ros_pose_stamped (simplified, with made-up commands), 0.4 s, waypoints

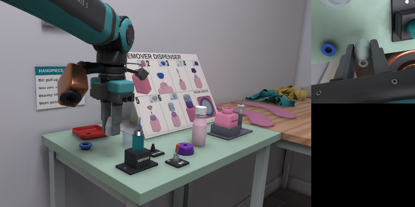R 719 123 73, 0 0 -100, -28 -96 0, 25. Camera 176 -261 267, 88 43 -19, 45 -89 5
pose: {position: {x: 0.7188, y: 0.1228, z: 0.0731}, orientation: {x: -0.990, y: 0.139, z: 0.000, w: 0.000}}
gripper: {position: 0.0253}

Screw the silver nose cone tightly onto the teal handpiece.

pose: {position: {x: 0.7054, y: 0.0512, z: 0.1449}, orientation: {x: -0.999, y: 0.050, z: 0.001, w: 0.000}}
gripper: {position: 0.0000}
